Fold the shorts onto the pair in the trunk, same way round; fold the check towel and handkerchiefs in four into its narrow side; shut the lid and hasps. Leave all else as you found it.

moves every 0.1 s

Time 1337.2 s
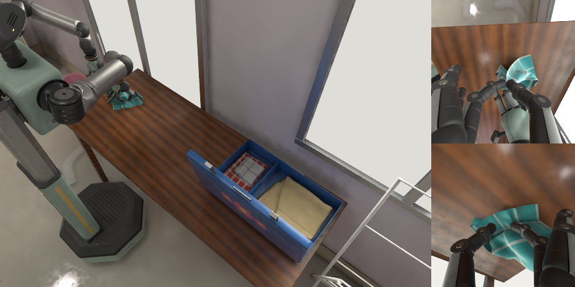C553 R366846592499600503400499496025t500478645i523596635m500520647r477603629e395736533 L334820605505600495574500568000t500514644i523422645m500498646r477423645e266714617

R491499496501499500500 L498501503499500498500
R486499495502498500500 L497503505497500497500
R482500494502498500500 L496505508496500496500
R480502493502498500500 L495507511496500495500
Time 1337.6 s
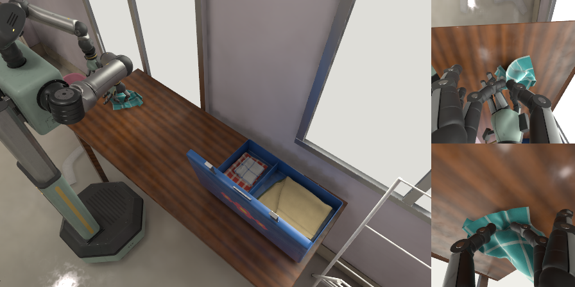C553 R359846590499600506400499494025t500478645i523596635m500520647r477603629e395736533 L333822608510599490574499567000t500514644i523422645m500498646r477423645e261715617

R479503494503497500500 L495508512496500495500
R482505496503497500500e494512499 L495509512495500494500
R486507497502497500500e493514499 L494509512495500494500
R490511497e491513500 L495507511495500495500
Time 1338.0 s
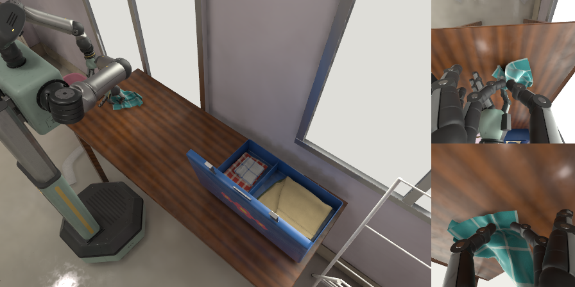C553 R352849589498600509401499490025t500478645i523596635m500520647r477603629e392740532 L330826614518597482574499568000t500515644i523422645m500498646r477423645e254718615

R493512499e490514499 L496505508496500496500
R496511500e492515497 L497504506498500497500
R498509499e493512498 L498503504498500498500
hold
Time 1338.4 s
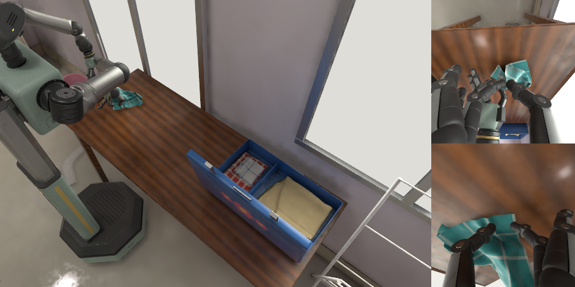C553 R350854590498600508401499490025t500478645i523596635m500520647r477603629e389746532 L329828617522595478574498568000t500515644i523422645m500498646r477423645e252720615

R500500498
R500499498
hold
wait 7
R500504499 L501499498
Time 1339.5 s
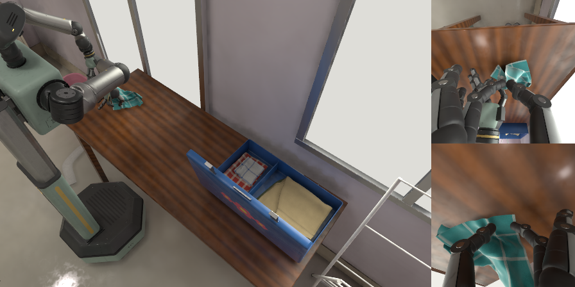C553 R350854590498600509401499490025t500478645i523596635m500520647r477603629e389746532 L329828617522595478574499568000t500515644i523422645m500498646r477423645e252720615

R500509499
R499507499 L500499498
hold
hold
hold
